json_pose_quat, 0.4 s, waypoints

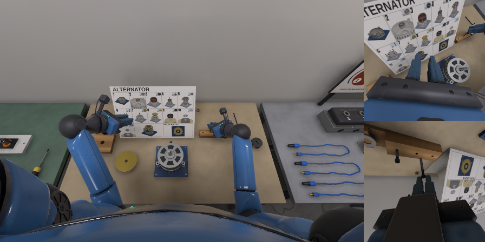R 553 -116 102, 55 41 -73, -60 80 0, 9. L 457 263 265, 60 -38 -71, -53 -85 0, 20. Base. Camera 99 5 848, 53 4 -84, 8 -100 0
{"right": {"position": [0.553, -0.116, 0.102], "rotation": [0.350, -0.295, 0.882, 0.115], "gripper": 0.009}, "left": {"position": [0.457, 0.263, 0.265], "rotation": [0.107, 0.888, -0.254, 0.367], "gripper": 0.020}, "base": [0.000, 0.000, 0.000]}

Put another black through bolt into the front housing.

{"right": {"position": [0.488, 0.010, 0.171], "rotation": [0.325, -0.428, 0.826, 0.171], "gripper": 0.000}, "left": {"position": [0.457, 0.264, 0.266]}}
